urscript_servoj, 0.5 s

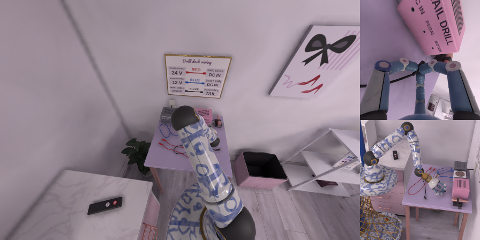R joints -38 54 -42 127 -12 -44 103, 610 -24 39, 79 -9 -60, 21 -89 41, 6, tips 0 -13 132, 6 3 129, -11 8 133. Torso joints 518. Base. Head 4 46. Camera 21 156 743, 70 4 -72, 6 -100 0
servoj([-0.6568, 0.9397, -0.7411, 2.2118, -0.2108, -0.7596, 1.8034])
rq_move(244)
set_thumb([0.000, -0.013, 0.132])
set_index([0.006, 0.003, 0.129])
set_middle([-0.011, 0.008, 0.133])
set_torso([0.518])
set_base([0.000, 0.000, 0.0000])
set_head([0.0620, 0.7992])

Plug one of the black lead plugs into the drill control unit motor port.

servoj([-0.6049, 0.9604, -0.7181, 2.1402, -0.2680, -0.7426, 1.8226])
rq_move(255)
set_thumb([0.000, -0.009, 0.129])
set_index([0.008, 0.004, 0.132])
set_middle([-0.007, 0.002, 0.129])
set_base([0.000, 0.000, 0.0001])
